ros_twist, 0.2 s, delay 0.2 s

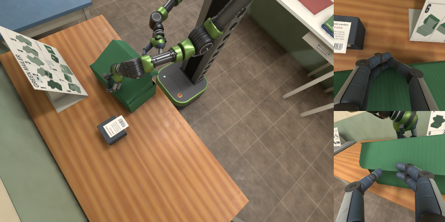R 478 29 179, 84 44 -31, 43 -90 -10, 29, tips 0 -23 146, 12 22 147, -12 23 147. L 747 42 142, 57 -1 -82, -3 -100 0, 0, tips 0 4 145, 12 -5 146, -12 -5 146. Base. Camera 808 483 934, -28 -19 -94, -79 60 12

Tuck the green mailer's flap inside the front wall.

right_twist: {linear: {x: -0.013, y: -0.001, z: 0.043}, angular: {x: -0.05, y: 0.35, z: 0.00}}
right_gripper: {position: 0.030}
right_thumb: {thumb_x: 0.000, thumb_y: 0.000, thumb_z: 0.000}
right_index: {index_x: 0.000, index_y: 0.000, index_z: 0.000}
right_middle: {middle_x: 0.000, middle_y: 0.000, middle_z: 0.000}
left_twist: {linear: {x: 0.000, y: 0.000, z: 0.000}, angular: {x: 0.00, y: 0.00, z: 0.00}}
left_gripper: {position: 0.000}
left_thumb: {thumb_x: 0.000, thumb_y: 0.000, thumb_z: 0.000}
left_index: {index_x: 0.000, index_y: 0.000, index_z: 0.000}
left_middle: {middle_x: 0.000, middle_y: 0.000, middle_z: 0.000}
cmd_vel: {linear: {x: 0.000, y: 0.000}, angular: {z: 0.00}}
